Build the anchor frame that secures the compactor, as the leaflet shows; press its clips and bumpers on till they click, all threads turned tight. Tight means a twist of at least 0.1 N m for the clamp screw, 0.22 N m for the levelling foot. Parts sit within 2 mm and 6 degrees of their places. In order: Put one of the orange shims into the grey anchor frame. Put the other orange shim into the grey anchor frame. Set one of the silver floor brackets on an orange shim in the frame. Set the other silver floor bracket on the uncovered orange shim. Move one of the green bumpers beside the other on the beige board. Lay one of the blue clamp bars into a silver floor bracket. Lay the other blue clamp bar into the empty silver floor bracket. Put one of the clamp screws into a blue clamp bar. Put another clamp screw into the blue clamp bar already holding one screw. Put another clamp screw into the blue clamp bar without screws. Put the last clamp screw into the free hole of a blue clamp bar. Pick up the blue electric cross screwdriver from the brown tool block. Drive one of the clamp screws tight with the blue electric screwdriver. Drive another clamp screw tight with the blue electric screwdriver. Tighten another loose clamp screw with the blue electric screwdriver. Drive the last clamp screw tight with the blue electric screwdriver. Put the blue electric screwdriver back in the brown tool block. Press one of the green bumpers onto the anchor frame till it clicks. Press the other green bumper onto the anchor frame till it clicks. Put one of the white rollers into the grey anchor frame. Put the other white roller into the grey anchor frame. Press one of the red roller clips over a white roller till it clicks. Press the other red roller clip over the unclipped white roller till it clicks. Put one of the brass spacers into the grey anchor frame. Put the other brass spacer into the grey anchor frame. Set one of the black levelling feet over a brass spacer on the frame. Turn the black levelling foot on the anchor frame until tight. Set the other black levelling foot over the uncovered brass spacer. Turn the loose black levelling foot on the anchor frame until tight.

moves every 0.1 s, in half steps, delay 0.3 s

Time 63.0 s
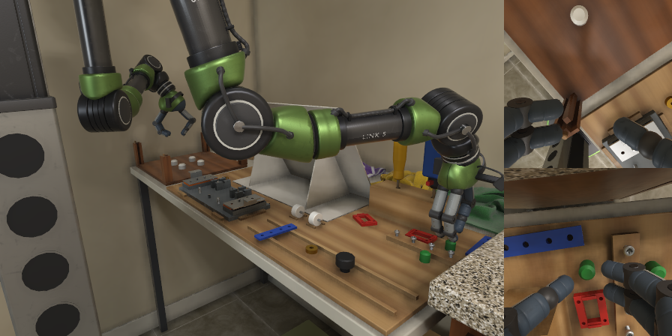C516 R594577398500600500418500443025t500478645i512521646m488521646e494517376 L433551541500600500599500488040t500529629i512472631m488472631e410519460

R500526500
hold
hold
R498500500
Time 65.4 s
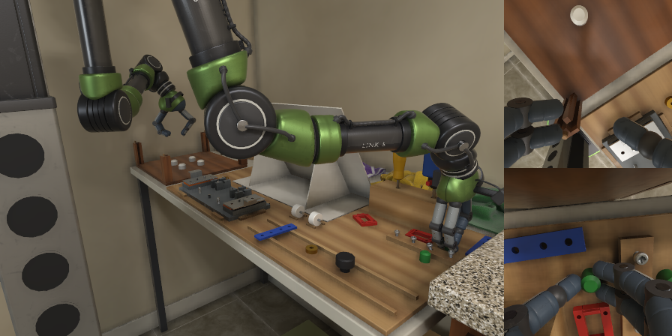C516 R594583399500600500418500443009t500486646i512513647m488513646e495517376 L433551541500600500599500488040t500529629i512472631m488472631e410519460

hold
R496474499500498500500i500494498
R488452498500496500500
R456436495500490500500
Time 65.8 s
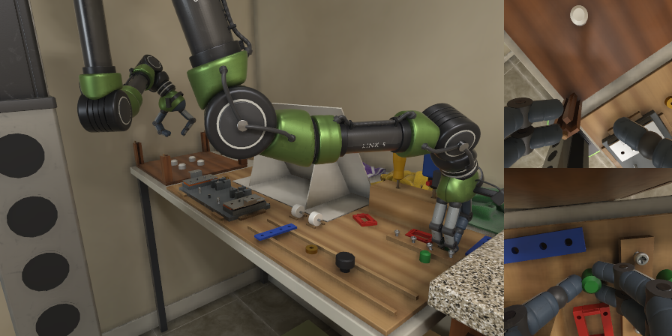C516 R594583399500600500418500443008t500487645i512512646m488513646e495517376 L433551541500600500599500488040t500529629i512472631m488472631e410519460

R414438491500486500500
R376458489500482500500
R357478485500482500500
R354504487500482500500
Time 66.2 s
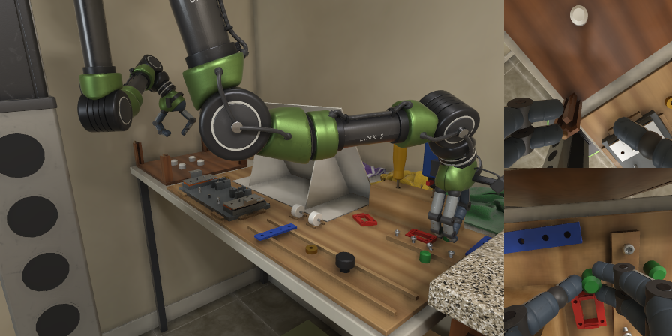C516 R589575398500600500420500440008t500487645i512512646m488513646e489518375 L433551541500600500599500488040t500529629i512472631m488472631e410519460

R366524487500484502500
R404540491500486502500
R446546494
R478536497
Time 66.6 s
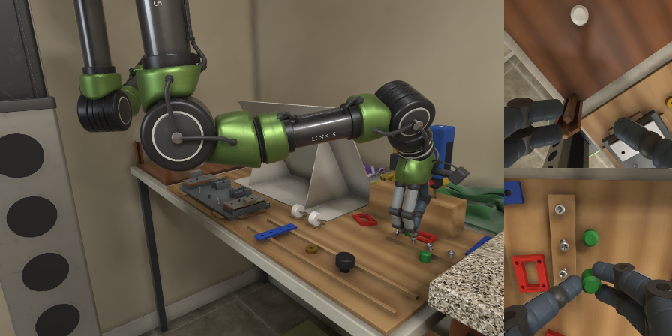C516 R565575396501600500427500432008t500487645i512512646m488513646e469519373 L433551541500600500599500488040t500529629i512472631m488472631e410519460

hold
hold
hold
hold
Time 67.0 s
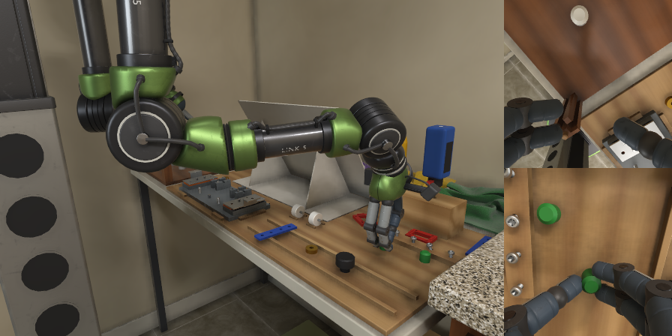C516 R561580395500600500429500430008t500487645i512512646m488513646e463519372 L433551541500600500599500488040t500529629i512472631m488472631e410519460

hold
R500502500
hold
R500506500
R498508498
R498510498
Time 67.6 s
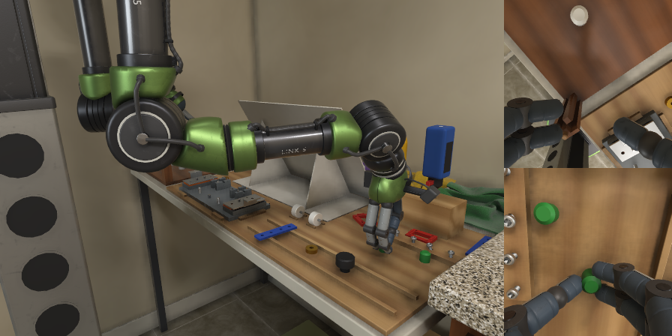C516 R561580395500600500429500430008t500487645i512512646m488513646e463519372 L433551541500600500599500488040t500529629i512472631m488472631e410519460

R498510498
R498510498
R498510500
hold
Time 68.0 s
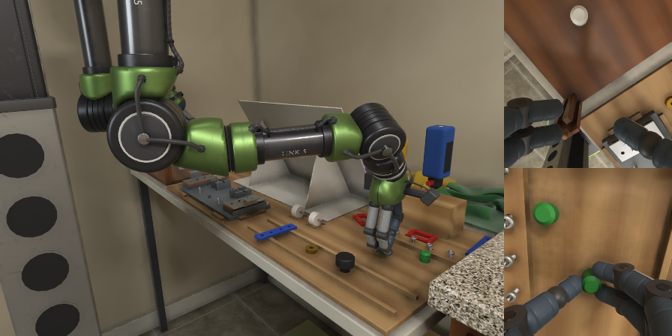C516 R561582395500600500429500430008t500487645i512512646m488513646e463519372 L433551541500600500599500488040t500529629i512472631m488472631e410519460

hold
hold
hold
hold
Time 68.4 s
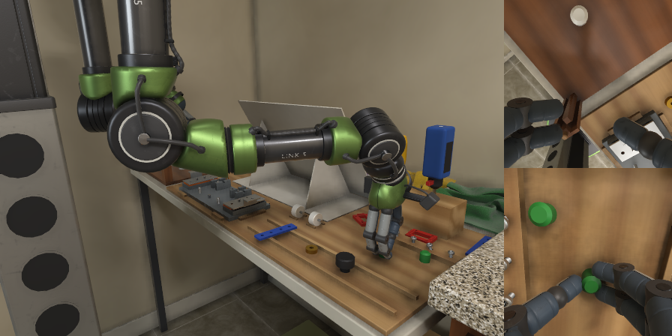C516 R561583395500600500429500430008t500487645i512512646m488513646e463519372 L433551541500600500599500488040t500529629i512472631m488472631e410519460

Rt500503499i500497499m500497499
Rt500501500i500499500m500500501
Rt500499500i500502500m500502500
Rt500497500i500503500m500503500
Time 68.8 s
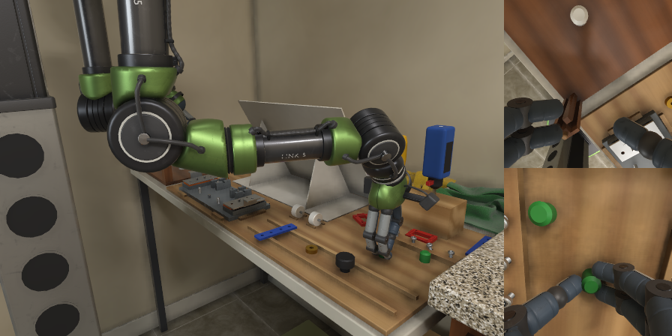C516 R561583395500600500429500430008t500487645i512512646m488513646e463519372 L433551541500600500599500488040t500529629i512472631m488472631e410519460

Rt500496500i500504500m500504500
R500500498t500493500i500507500m500506500
hold
hold
hold
